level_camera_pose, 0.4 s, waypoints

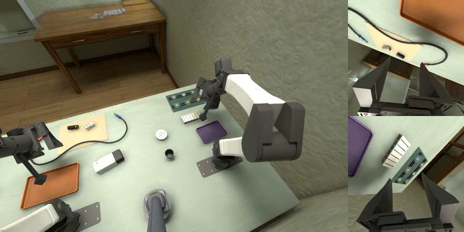R 115 531 477, -35 81 47, -88 -46 13, 75. L -475 536 249, -6 79 60, -90 22 -38, 75. Camera 638, 0 79 61, 100 0 0
R529633369465581547412454513075 L381634312494579560410522462075

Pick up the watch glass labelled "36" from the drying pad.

R529633369464581547411455509075 L383634313495579561409522465075
